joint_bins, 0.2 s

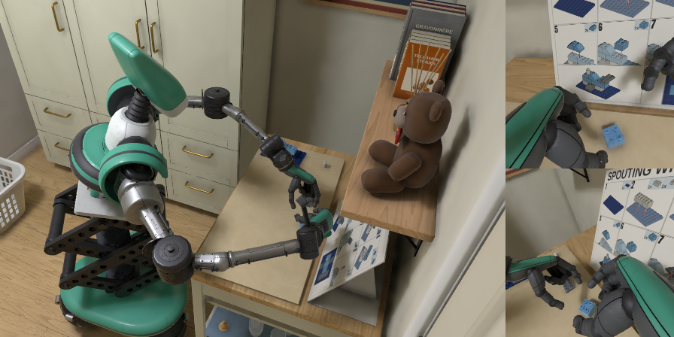R joints 88 76 -61 78 140 -65 -2, 597 -341 136, -16 80 -58, 98 20 1, 29, tips 15 16 124, 15 77 125, 6 44 74, -10 40 66, -22 39 59. L joints 109 -5 -86 67 58 -58 85, 625 -244 73, -4 -47 -88, -100 6 1, 36, tips 16 -11 124, 15 -82 125, 6 -43 75, -10 -40 66, -21 -39 60. Torso joints 93. Base. Camera 219 -1163 1057, 18 74 -65, 98 -20 5

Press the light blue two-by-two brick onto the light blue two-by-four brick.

128 128 128 128 128 128 127 77 128 128 128 128 128 128 128 128 128 128 128 128 128 128 128 127 121 129 118 130 129 123 97 128 128 128 128 128 128 128 128 128 128 128 128 128 128 128 128 128 128 128
